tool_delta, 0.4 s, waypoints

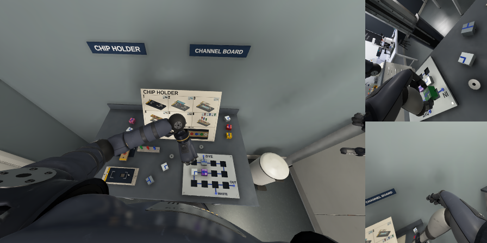R 451 287 166, -59 47 65, 64 -22 74, 96, tips 15 -12 123, 21 106 124, 4 106 125, -13 107 122, -28 104 102. L 36 621 219, 33 93 13, -8 -11 99, 14, tips 15 -26 124, 15 -65 125, 7 -44 63, -10 -42 56, -22 -42 51. Base. Head 12 54. Camera 698, 0 81 58, 100 0 0

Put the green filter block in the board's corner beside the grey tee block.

R500500500500500500500 L485490533504499513486t502480494i503519494m500500500r500500500l500500500 B500500500 E500499
